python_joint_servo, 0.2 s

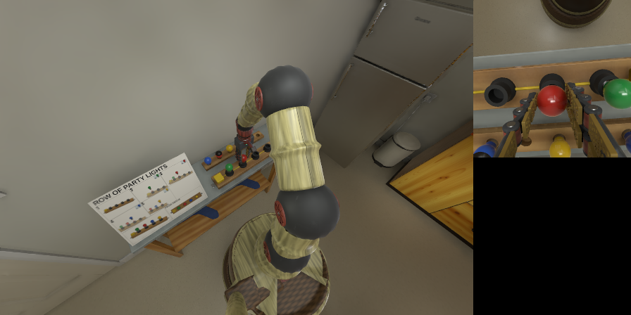R joints 14 11 38 97 0 34 -21, 522 -123 110, 0 0 -100, -13 99 0, 42. Torso joints 263. Camera 41 158 923, 50 -25 -83, -44 -90 0
arm.servo_j([0.245, 0.192, 0.658, 1.700, -0.005, 0.586, -0.374])
arm.gripper.move(0.042)
torso.move(0.263)

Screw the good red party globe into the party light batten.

arm.servo_j([0.246, 0.190, 0.661, 1.703, -0.001, 0.580, 0.098])
arm.gripper.move(0.039)
